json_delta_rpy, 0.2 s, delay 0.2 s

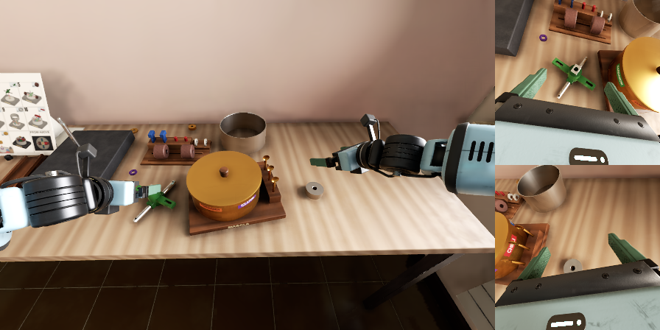R 640 -248 136, 70 35 -62, 44 -90 -1, 110. L 516 292 136, 71 -4 -70, -5 -100 1, 110. Base. Head 0 44. Camera 166 0 555, 72 0 -69, 0 -100 0

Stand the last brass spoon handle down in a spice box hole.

{"done": true}
